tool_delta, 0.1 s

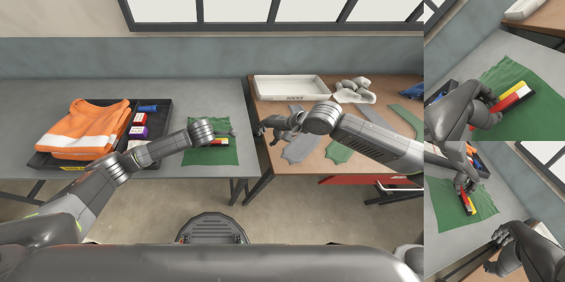R 222 470 346, 0 100 0, -57 0 82, 49, tips 15 15 125, 21 78 126, 4 78 125, -12 78 122, -27 81 109. L -17 525 367, 0 100 0, 1 0 -100, 13, tips 15 -31 125, 22 -59 125, 4 -59 125, -12 -59 121, -28 -55 109. Base. Head 0 52. Camera 562, 0 82 58, 100 0 0

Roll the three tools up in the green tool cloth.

R500500500500500500501t500500500i500501500m500500500r500500500l500500500 L498500502500500499487t499478492i499511496m500508496r500502499l500500500 B500500500
